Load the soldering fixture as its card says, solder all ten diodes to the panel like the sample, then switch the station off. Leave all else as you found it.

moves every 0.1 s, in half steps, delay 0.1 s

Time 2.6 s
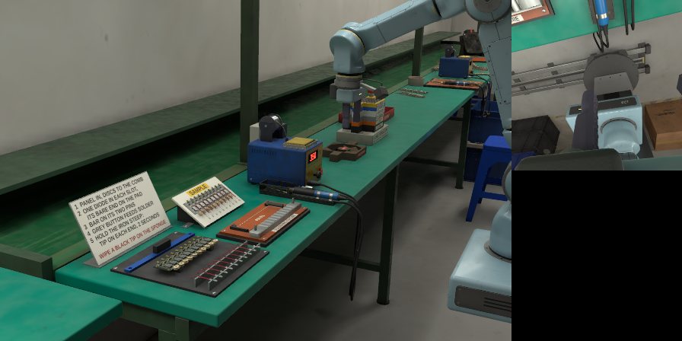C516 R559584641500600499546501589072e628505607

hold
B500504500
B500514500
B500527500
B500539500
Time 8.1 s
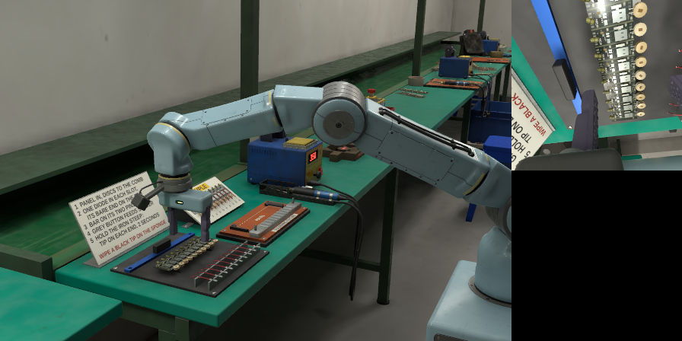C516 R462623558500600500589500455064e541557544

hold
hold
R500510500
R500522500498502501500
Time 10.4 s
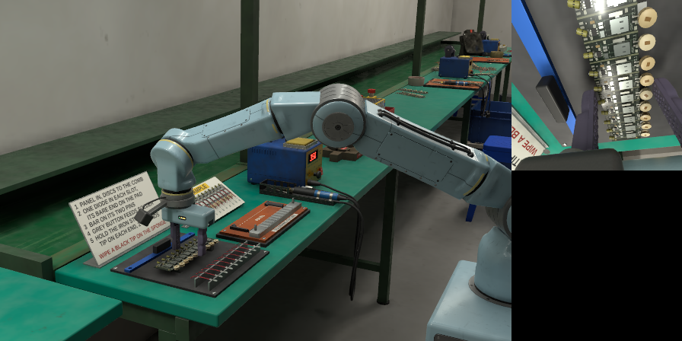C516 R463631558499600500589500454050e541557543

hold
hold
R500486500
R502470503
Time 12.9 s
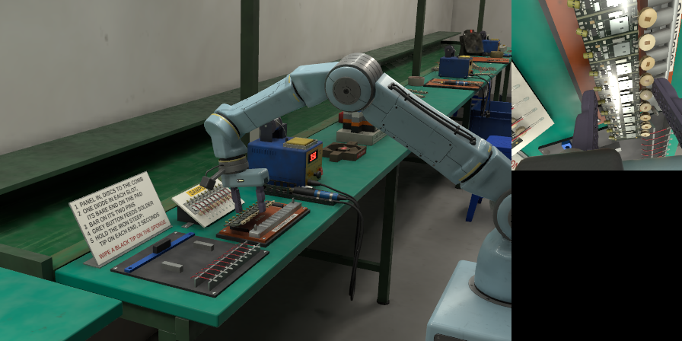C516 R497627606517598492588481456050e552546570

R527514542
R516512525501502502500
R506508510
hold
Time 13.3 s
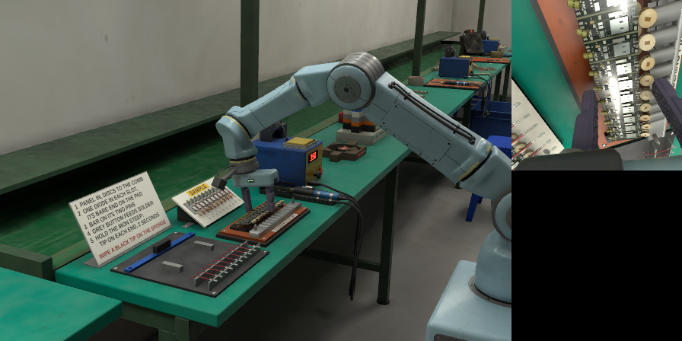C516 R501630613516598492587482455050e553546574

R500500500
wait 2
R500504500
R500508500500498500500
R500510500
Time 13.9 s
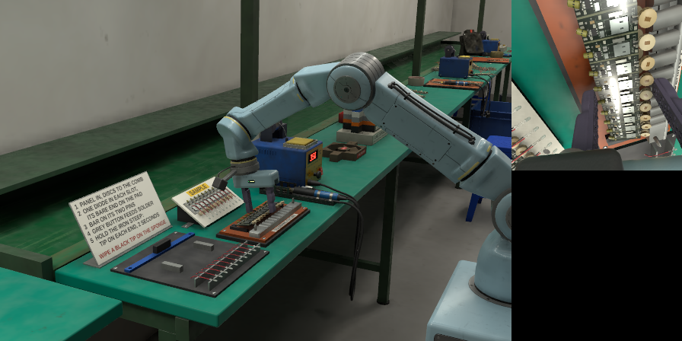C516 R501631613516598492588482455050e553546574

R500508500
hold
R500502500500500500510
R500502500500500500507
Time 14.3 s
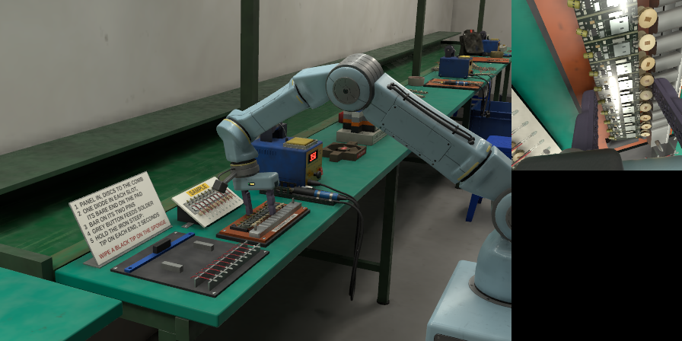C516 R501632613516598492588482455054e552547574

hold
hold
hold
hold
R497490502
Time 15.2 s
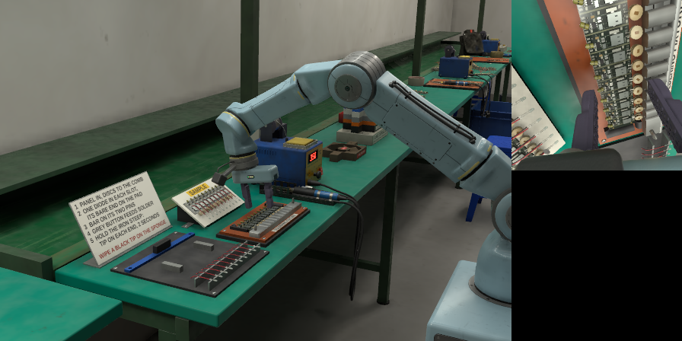C516 R500626613516598492588482456040e553545574

R500486477499478503500
R497496469499470503500
R496498463498464504500
R496498460498462504500
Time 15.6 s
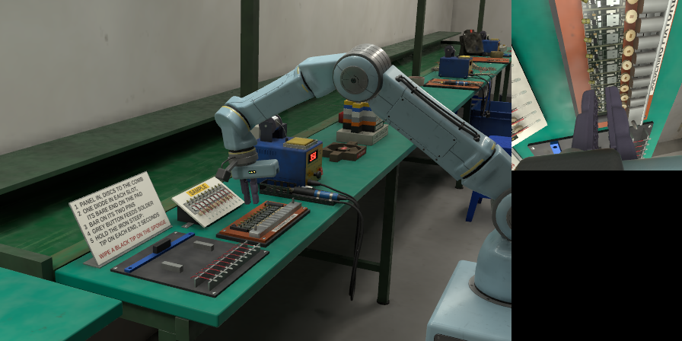C516 R500623606515599495596484478009e556540570

R497496462498464504500
R494498461499462506500
R497498462499464506500
R496498460498464504500
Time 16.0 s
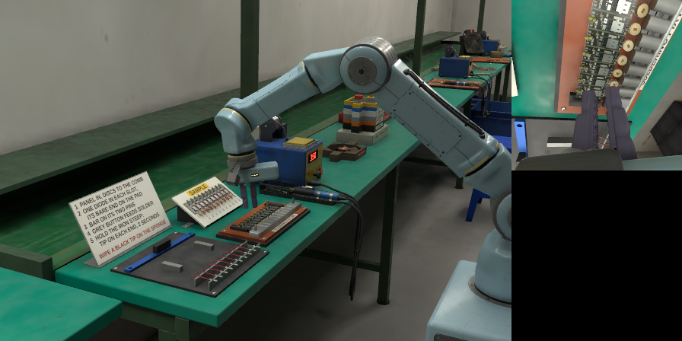C516 R499623598512599498599488506009e558536567

R497498462498464504500
R496498460498462504500
R497496462499462503500
R494498461499464503500
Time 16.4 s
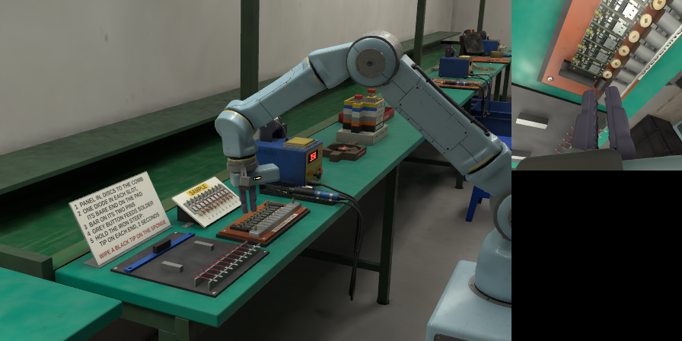C516 R498622590510599499595491530009e560533564

R494502461498464504500
R496502460499464506500
R496504460499464506500
R496504460498462504500
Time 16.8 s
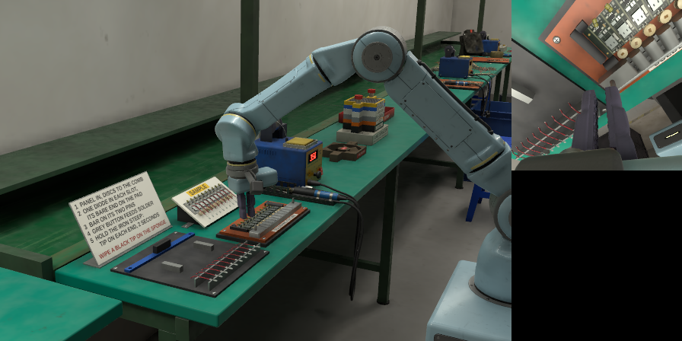C516 R498622581506600501583494555009e561531562

R496506463498464504500e507494503
R494508461498464504500
R494510461498464504500
R494512461498464504500
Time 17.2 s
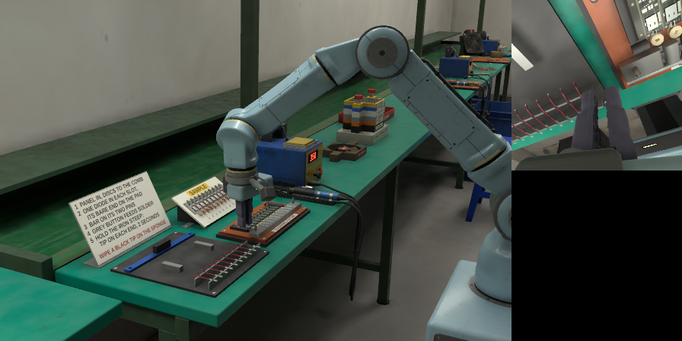C516 R496624572503600501562498579009e563530561

R497510464499466506500
R497508473499476503500
R499504484499486503500
R499504491498492501500
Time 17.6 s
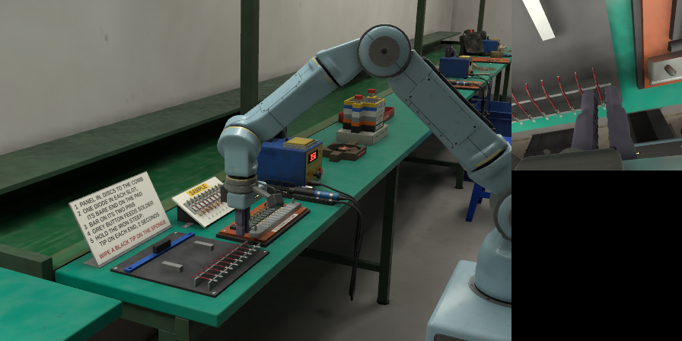C516 R496626566500600501547499589009e563529560

hold
hold
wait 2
R498506504
R493512504500502500500
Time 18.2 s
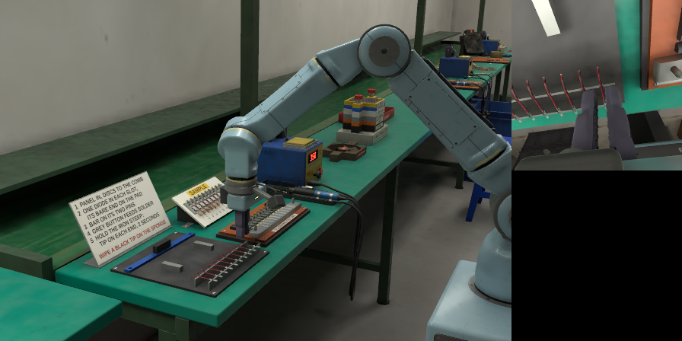C516 R496626565500600500544500590009e562530560

R492518505
R492520505
R495518503
R498512501
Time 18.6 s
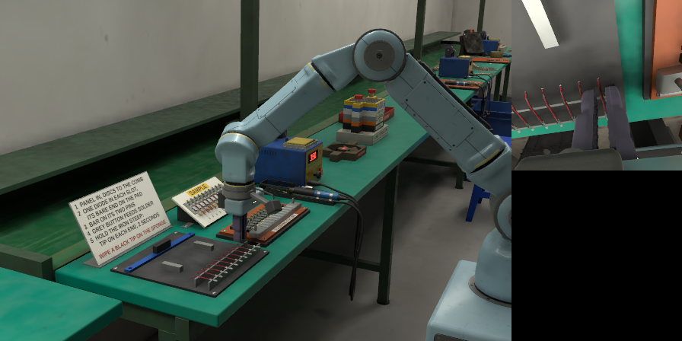C516 R494630566500600500545500589009e560532561

R501506502
R503502505
R502500503
hold
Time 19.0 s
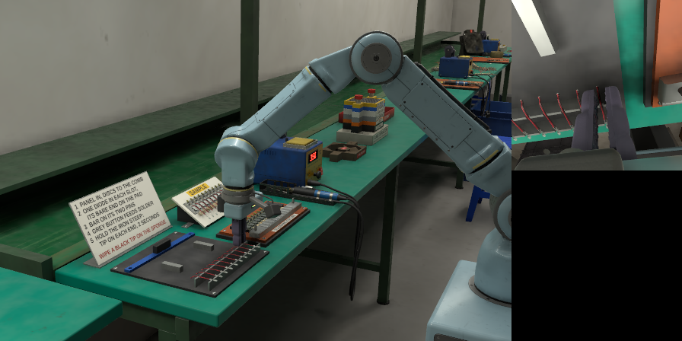C516 R494631567500600500545500589009e560533561

R500500500500502500491
hold
R500500500
hold
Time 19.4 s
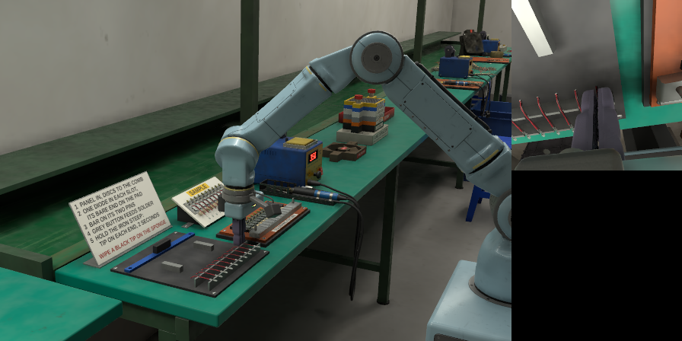C516 R494631567500600500546500589002e560533561

hold
hold
hold
hold
R500486500
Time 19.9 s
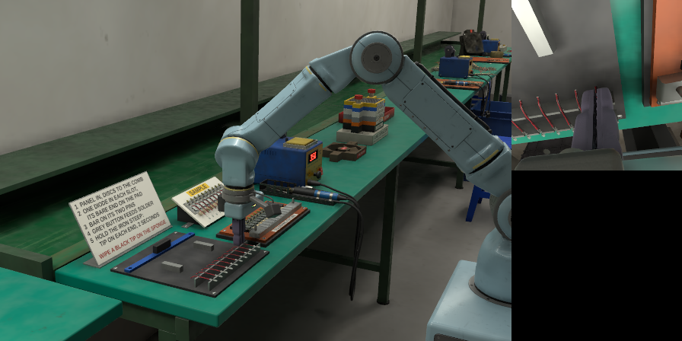C516 R494631567500600500546500589001e560533561

R500470504
R504460521
R506464543
R511480571
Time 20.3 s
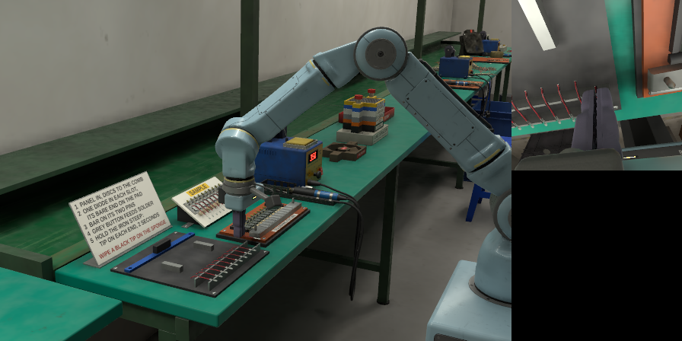C516 R495625570500600500546500589001e563530563

R514494590
R515504592
R513510577
R509518549
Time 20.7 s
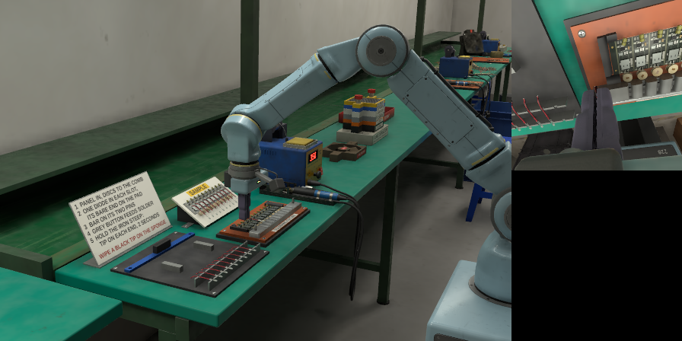C516 R498624589500600500546500589001e565531572

R505526523
R500518504
R500506500
hold
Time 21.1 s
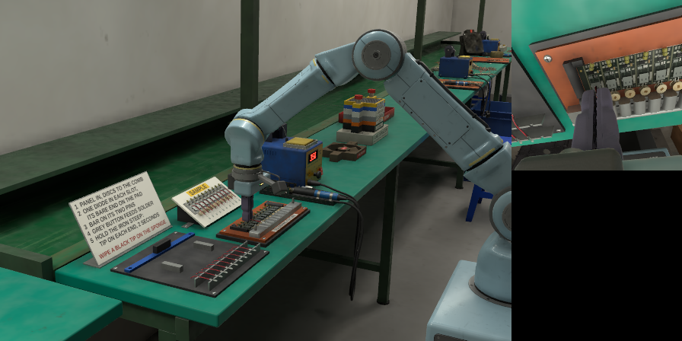C516 R498628593500600500546500589001e564533574

R500500500500498500500
hold
hold
R497506502
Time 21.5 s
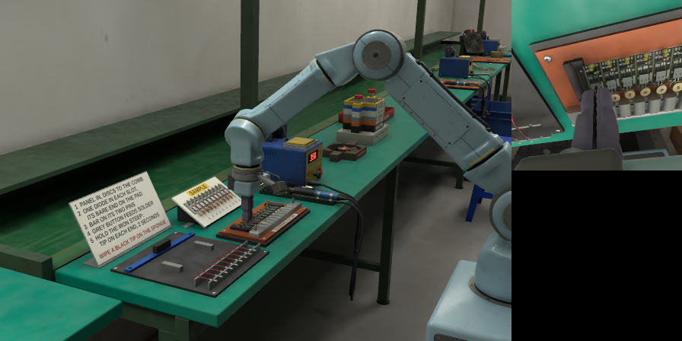C516 R498628593500600500545500589001e564533574

R495514503
R497516502501498502500
R499512498
R499506498500500500500
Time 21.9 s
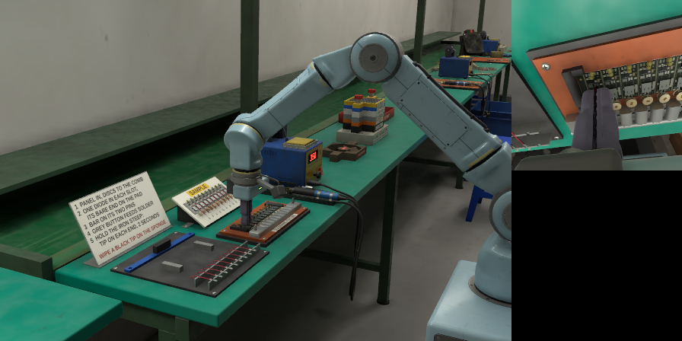C516 R498630594499600500544500590001e563534575

R500504500500500500510
R500500500500500500503
hold
hold
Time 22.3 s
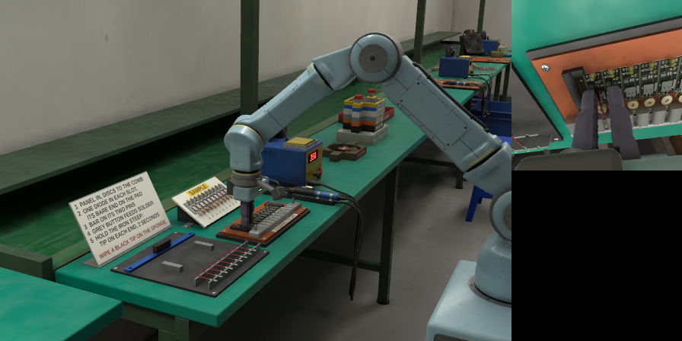C516 R498631594499600500545500590008e563534575

hold
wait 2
R499488498
R499478494
R498478478
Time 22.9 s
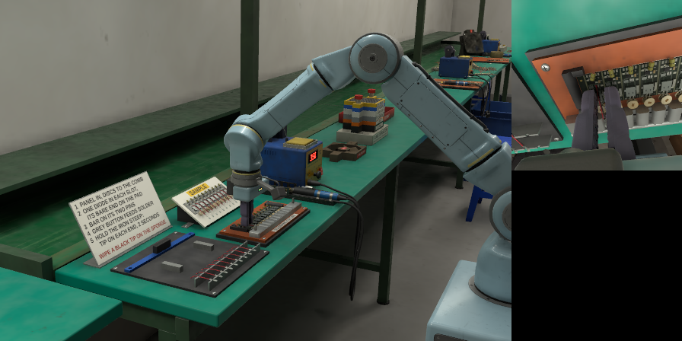C516 R498630594499600500545500590008e563534575

R494488457
R490496428
R487500404500502500500
R485502396
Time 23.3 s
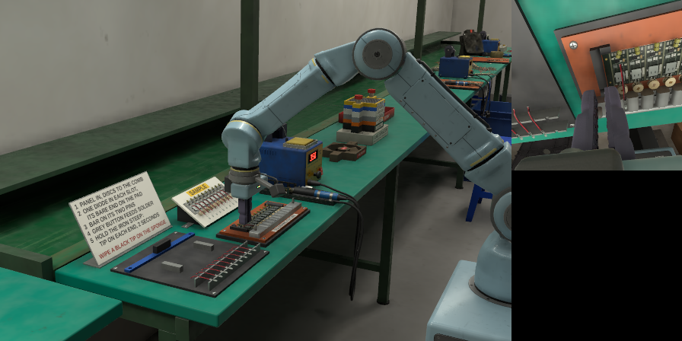C516 R496627581499600500545500589008e563531566

R486502402
R489502426499500498500
R495500454
R497500480
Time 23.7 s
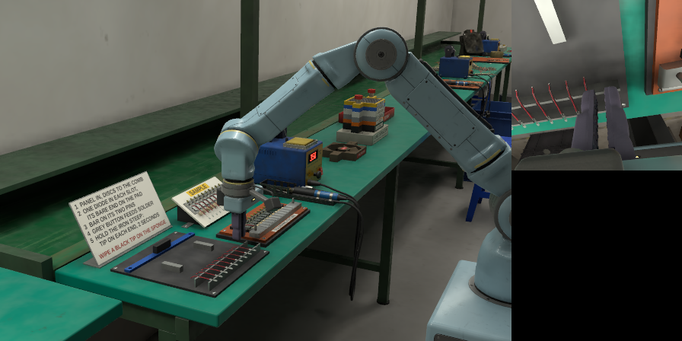C516 R494627564500600500545500589008e561531559

R500500493
hold
hold
hold
R493508504
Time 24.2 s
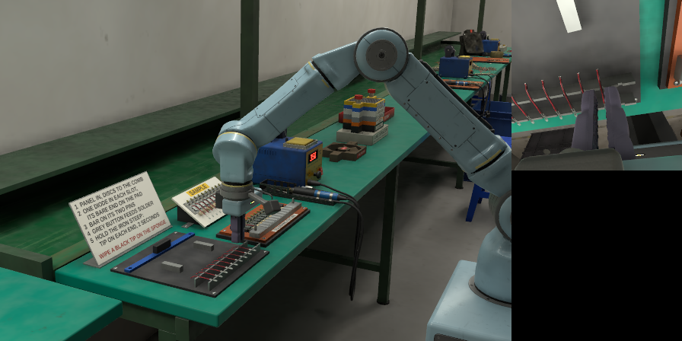C516 R494627561500600500545500589008e561531557

R488516507498500501500
R490520506
R497516502
R499510503
